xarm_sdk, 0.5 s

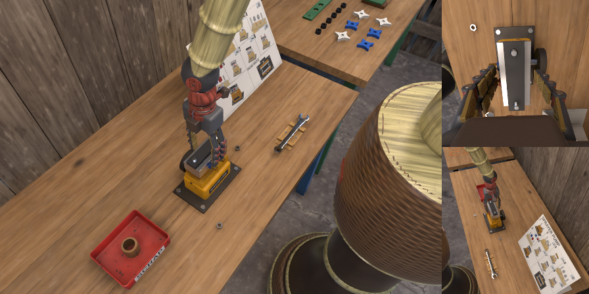R 558 -4 165, 0 0 -100, 94 -34 0, 72. Camera 354 503 902, 18 -58 -80, -96 -29 0
arm.set_servo_cartesian([558.1, -4.5, 164.8, -179.9, -0.3, 70.3])
arm.set_gripper_position(466)

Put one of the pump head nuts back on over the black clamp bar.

arm.set_servo_cartesian([552.5, 4.2, 201.1, -179.8, -0.1, 62.5])
arm.set_gripper_position(209)
